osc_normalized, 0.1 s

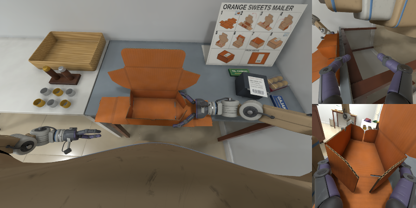R 311 -76 843, 5 97 -24, 99 -1 17, 126, tips 0 -82 140, 0 89 137. L 197 317 727, 17 -91 -37, -7 37 -93, 66, tips 0 41 142, 0 -41 143. Base. Head 3 63. Camera 83 4 1339, 45 2 -89, 4 -100 0

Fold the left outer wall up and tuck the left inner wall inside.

[0.000, 0.000, 0.000, 0.000, 0.000, 0.000, -1.00, 0.000, 0.000, 0.000, 0.000, 0.000, 0.000, 0.000, 0.000, 0.000, 0.000, 0.000, 0.000, -0.04, 0.000, 0.000, 0.000, 0.000, 0.000, 0.000, 0.000, 0.000, 0.000, 0.000, 0.000]
